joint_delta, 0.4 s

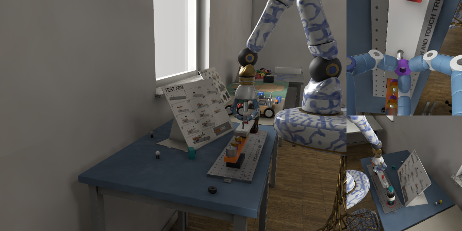R joints -25 14 -3 138 2 27 -139, 338 116 141, 0 0 -100, -94 35 0, 16, tips 0 -17 132, 13 8 131, -13 8 132. Torso joints 585. Base. Camera 154 1279 445, 38 -89 -24, -92 -39 -2

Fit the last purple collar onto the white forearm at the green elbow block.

R503508500491500501497485t500506496i491495494m508493493
